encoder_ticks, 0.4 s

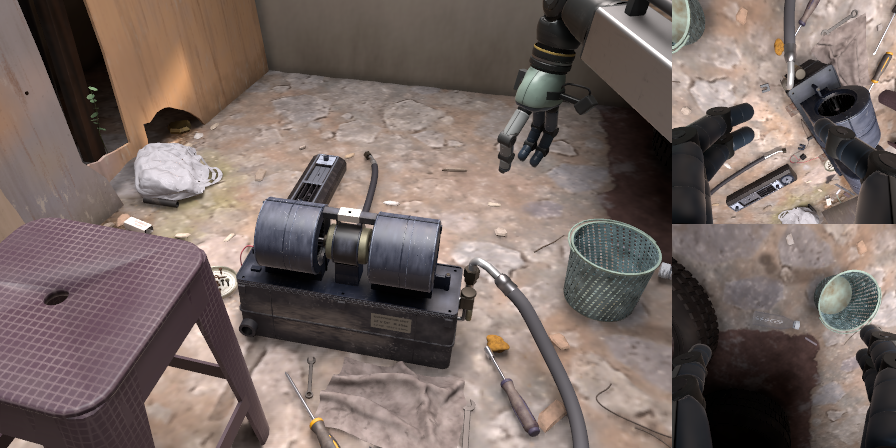R joints -25 100 255 0 -100 -65, 655 107 410, 0 0 -100, 0 100 0, 126, tips 0 -75 146, 12 74 147, -12 74 147. L joints 28 96 191 -10 -100 -62, 553 488 364, -13 12 -98, -83 52 18, 53, tips 0 36 145, 12 -34 146, -12 -34 146. Torso joints 30. Camera -313 536 857, 77 23 -60, 27 -96 -1
1768,3184,255,2047,912,1304,126,0,-75,146,12,74,147,-12,74,147,2370,3142,191,1934,916,1344,53,0,36,145,12,-34,146,-12,-34,146,30

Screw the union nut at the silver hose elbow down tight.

1768,3184,255,2048,912,1304,126,0,-75,146,12,74,147,-12,74,147,2363,3168,196,1934,887,1347,53,0,36,145,12,-34,146,-12,-35,146,30
